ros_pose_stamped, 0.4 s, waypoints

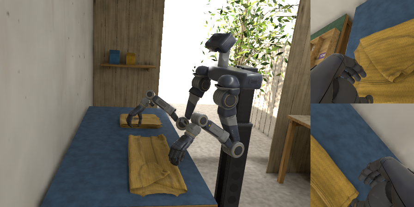R 518 -229 906, -2 0 -100, 96 30 -2, 39, tips 15 20 124, 21 74 125, 4 74 125, -12 74 122, -28 76 109. L 328 293 908, -1 -1 -100, -88 -47 2, 38, tips 15 -20 124, 21 -73 125, 4 -74 125, -12 -74 121, -27 -76 109. Base. Camera 619 1414 1494, -14 -96 -25, -99 12 7
right_pose: {position: {x: 0.5177, y: -0.2292, z: 0.9056}, orientation: {x: -0.594, y: -0.805, z: 0.005, w: 0.008}}
right_gripper: {position: 0.0389}
right_thumb: {thumb_x: 0.0149, thumb_y: 0.0198, thumb_z: 0.1241}
right_index: {index_x: 0.0211, index_y: 0.0736, index_z: 0.1255}
right_middle: {middle_x: 0.0037, middle_y: 0.0738, middle_z: 0.1250}
right_ring: {ring_x: -0.0124, ring_y: 0.0737, ring_z: 0.1218}
right_little: {little_x: -0.0280, little_y: 0.0756, little_z: 0.1089}
left_pose: {position: {x: 0.3282, y: 0.2929, z: 0.9080}, orientation: {x: 0.857, y: -0.515, z: -0.004, w: 0.008}}
left_gripper: {position: 0.0383}
left_thumb: {thumb_x: 0.0149, thumb_y: -0.0202, thumb_z: 0.1244}
left_index: {index_x: 0.0212, index_y: -0.0734, index_z: 0.1253}
left_middle: {middle_x: 0.0038, middle_y: -0.0736, middle_z: 0.1252}
left_ring: {ring_x: -0.0122, ring_y: -0.0740, ring_z: 0.1214}
left_little: {little_x: -0.0274, little_y: -0.0759, little_z: 0.1093}
base: {forward: 0.0000, left: 0.0000, turn_left: 0.000}

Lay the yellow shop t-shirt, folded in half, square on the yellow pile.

right_pose: {position: {x: 0.5979, y: -0.2106, z: 0.9169}, orientation: {x: -0.483, y: -0.876, z: 0.004, w: 0.002}}
right_gripper: {position: 0.0394}
right_thumb: {thumb_x: 0.0149, thumb_y: 0.0196, thumb_z: 0.1241}
right_middle: {middle_x: 0.0037, middle_y: 0.0739, middle_z: 0.1250}
right_ring: {ring_x: -0.0120, ring_y: 0.0741, ring_z: 0.1217}
right_little: {little_x: -0.0279, little_y: 0.0756, little_z: 0.1089}
left_pose: {position: {x: 0.3237, y: 0.3376, z: 0.9168}, orientation: {x: 0.933, y: -0.359, z: -0.001, w: 0.003}}
left_gripper: {position: 0.0384}
left_thumb: {thumb_x: 0.0150, thumb_y: -0.0203, thumb_z: 0.1244}
left_index: {index_x: 0.0213, index_y: -0.0742, index_z: 0.1251}
left_ring: {ring_x: -0.0123, ring_y: -0.0735, ring_z: 0.1215}
left_little: {little_x: -0.0270, little_y: -0.0756, little_z: 0.1091}
base: {forward: 0.0000, left: 0.0000, turn_left: 0.001}
